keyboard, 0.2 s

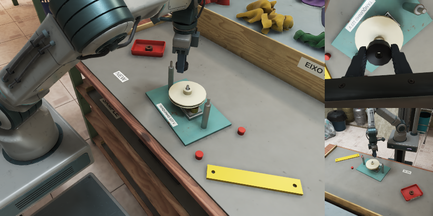R 63 457 662, 0 100 1, 22 -1 98, 39. Base. Camera 661, 0 70 71, 100 0 0

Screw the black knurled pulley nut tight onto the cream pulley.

> d17 r4 s4 q5 x10
